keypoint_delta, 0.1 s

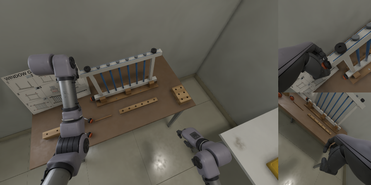R 248 736 118, 0 100 0, -45 0 89, 7, tips 16 31 108, 22 62 110, 5 44 74, -11 40 66, -27 38 59. L -342 520 411, 3 100 1, 26 1 -97, 28, tips 14 -23 124, 22 -68 125, 5 -64 125, -12 -43 56, -28 -40 51. Base. Head -6 60. Camera 854, 0 87 50, 100 0 0

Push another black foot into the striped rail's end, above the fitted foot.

R501500500t500500500i499499500m500500499r500500500l500500500 L501500500499500505501500496t500500500i500500500m500500500r500500500l500501501 B500500500
